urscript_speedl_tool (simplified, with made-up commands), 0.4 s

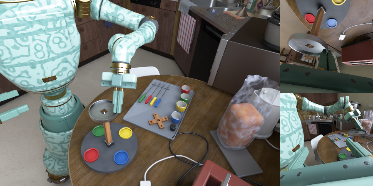R -391 386 420, 72 7 69, 69 -11 -71, 110. L -72 419 417, -7 78 -63, 99 -1 -12, 2. Base. Camera 648, 1 64 77, 100 -1 0

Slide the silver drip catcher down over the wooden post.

right: speedl(in_tool([0.000, 0.000, 0.000, 0.00, 0.00, 0.00]), a=5)
right: rq_move(0)
left: speedl(in_tool([0.025, 0.000, 0.029, -0.02, -0.02, 0.05]), a=5)
left: rq_move(255)
set_base([0.000, 0.000, 0.000])
